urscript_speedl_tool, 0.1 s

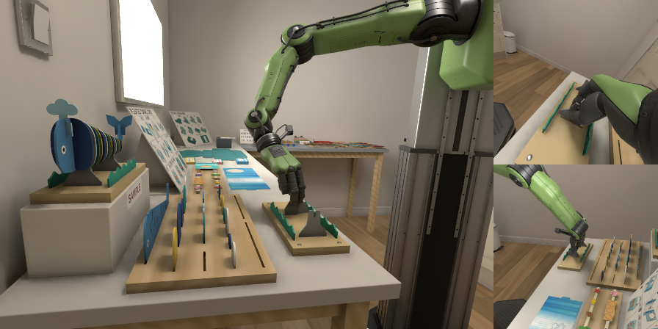R 124 193 616, 27 96 -5, 23 -11 -97, 0, tips 15 41 124, 21 55 125, 3 54 124, -10 40 66. Base. Camera 250, 1 18 98, 100 -3 0

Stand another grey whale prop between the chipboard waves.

speedl(in_tool([-0.013, -0.002, 0.008, 0.00, 0.00, 0.00]), a=5)
rq_move(255)
set_thumb([0.000, 0.000, 0.000])
set_index([0.000, 0.000, 0.000])
set_middle([0.000, 0.000, 0.000])
set_ring([0.000, 0.000, 0.000])
set_base([0.000, 0.000, 0.00])
